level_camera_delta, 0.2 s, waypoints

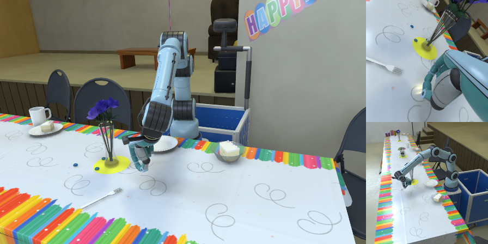R -164 483 805, 0 100 0, -55 0 84, 0, tips 21 48 127, 23 62 128, 8 53 76, -12 50 67, -26 50 61. Camera 1284, -1 36 93, 100 3 0

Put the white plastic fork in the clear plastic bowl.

R489501494500500500500t500497500i500504500m500499504r500500503l500499503
